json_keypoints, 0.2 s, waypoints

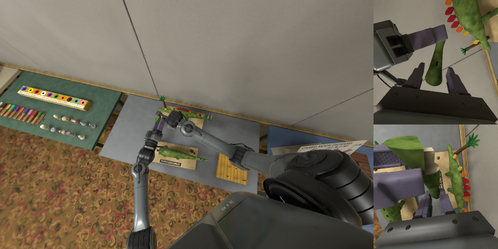R 510 -126 253, 35 -4 -94, 64 -72 27, 22. L 535 -58 299, 66 -75 -3, 48 46 -75, 55. Base. Camera 206 -31 996, 30 -20 -93, -56 -83 0
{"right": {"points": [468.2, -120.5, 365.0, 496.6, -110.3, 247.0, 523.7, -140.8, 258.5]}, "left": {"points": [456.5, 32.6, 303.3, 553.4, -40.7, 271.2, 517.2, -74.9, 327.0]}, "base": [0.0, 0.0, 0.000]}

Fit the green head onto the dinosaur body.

{"right": {"points": [468.0, -120.5, 365.0, 503.5, -118.1, 250.0, 516.3, -132.5, 255.4]}, "left": {"points": [460.8, 27.7, 302.7, 557.8, -45.4, 270.3, 521.7, -79.7, 326.2]}, "base": [-0.1, 0.0, 0.000]}
